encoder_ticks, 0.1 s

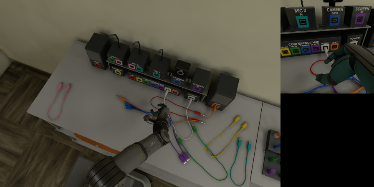R joints 31 14 4 126 -78 -33 108, 510 -79 72, 36 61 -70, 87 -50 0, 19, tips 12 17 105, 13 61 105, 6 37 63. Torso joints 495. Base. Camera 157 -150 1000, 39 17 -91, 37 -93 -1
2404,2212,2094,3477,1166,1677,3276,19,12,17,105,13,61,105,6,37,63,495,0,0,2048

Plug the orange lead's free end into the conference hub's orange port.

2373,2220,2123,3473,1077,1622,3288,19,12,17,105,13,62,105,6,37,63,495,0,0,2048
